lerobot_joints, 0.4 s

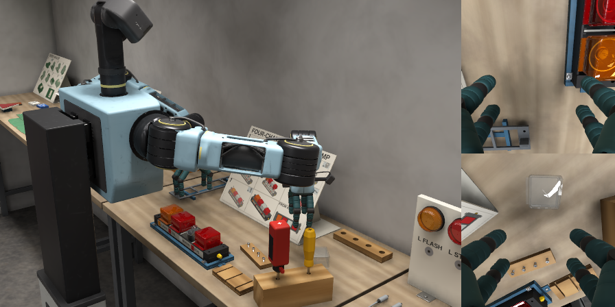R joints 81 48 -93 96 -97 81 -7, 493 -213 1005, 0 0 -100, -56 -83 0, 66, tips 19 -41 131, 19 41 131, -19 41 131, -19 -41 131. L joints 97 55 -119 119 -98 67 -118, 397 208 975, 0 0 -100, -100 4 0, 89, tips 18 52 131, 19 -53 131, -19 -53 131, -19 53 131. Torso joints 821. Base. Camera -458 -1202 1666, 55 77 -33, 81 -59 -1
{"right_j1.pos": 81.2, "right_j2.pos": 48.1, "right_j3.pos": -92.9, "right_j4.pos": 96.3, "right_j5.pos": -97.0, "right_j6.pos": 81.0, "right_j7.pos": -7.2, "right_grip.pos": 59, "right_thumb_x.pos": 18.7, "right_thumb_y.pos": -41.0, "right_thumb_z.pos": 130.8, "right_index_x.pos": 18.6, "right_index_y.pos": 41.2, "right_index_z.pos": 131.2, "right_middle_x.pos": -18.6, "right_middle_y.pos": 41.0, "right_middle_z.pos": 131.1, "right_ring_x.pos": -18.6, "right_ring_y.pos": -41.3, "right_ring_z.pos": 130.9, "left_j1.pos": 97.0, "left_j2.pos": 55.0, "left_j3.pos": -119.4, "left_j4.pos": 118.5, "left_j5.pos": -98.0, "left_j6.pos": 67.5, "left_j7.pos": -118.1, "left_grip.pos": 80, "left_thumb_x.pos": 18.4, "left_thumb_y.pos": 52.5, "left_thumb_z.pos": 130.7, "left_index_x.pos": 18.6, "left_index_y.pos": -52.6, "left_index_z.pos": 131.2, "left_middle_x.pos": -18.6, "left_middle_y.pos": -52.5, "left_middle_z.pos": 131.0, "left_ring_x.pos": -18.6, "left_ring_y.pos": 52.5, "left_ring_z.pos": 131.3, "t1.pos": 820.5, "forward.pos": 0.0, "left.pos": 0.0, "turn_left.pos": 0.0}

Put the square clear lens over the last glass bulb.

{"right_j1.pos": 81.2, "right_j2.pos": 48.2, "right_j3.pos": -92.9, "right_j4.pos": 96.3, "right_j5.pos": -97.0, "right_j6.pos": 81.0, "right_j7.pos": -7.3, "right_grip.pos": 59, "right_thumb_x.pos": 18.7, "right_thumb_y.pos": -40.8, "right_thumb_z.pos": 130.8, "right_index_x.pos": 18.6, "right_index_y.pos": 41.5, "right_index_z.pos": 131.2, "right_middle_x.pos": -18.6, "right_middle_y.pos": 41.3, "right_middle_z.pos": 131.1, "right_ring_x.pos": -18.6, "right_ring_y.pos": -42.5, "right_ring_z.pos": 130.9, "left_j1.pos": 97.1, "left_j2.pos": 55.0, "left_j3.pos": -119.4, "left_j4.pos": 118.6, "left_j5.pos": -98.0, "left_j6.pos": 67.5, "left_j7.pos": -118.0, "left_grip.pos": 80, "left_thumb_x.pos": 18.4, "left_thumb_y.pos": 52.5, "left_thumb_z.pos": 130.5, "left_index_x.pos": 18.6, "left_index_y.pos": -53.0, "left_index_z.pos": 131.1, "left_middle_x.pos": -18.6, "left_middle_y.pos": -52.9, "left_middle_z.pos": 130.9, "left_ring_x.pos": -18.6, "left_ring_y.pos": 52.2, "left_ring_z.pos": 131.1, "t1.pos": 820.5, "forward.pos": 2.1, "left.pos": 37.4, "turn_left.pos": -7.8}
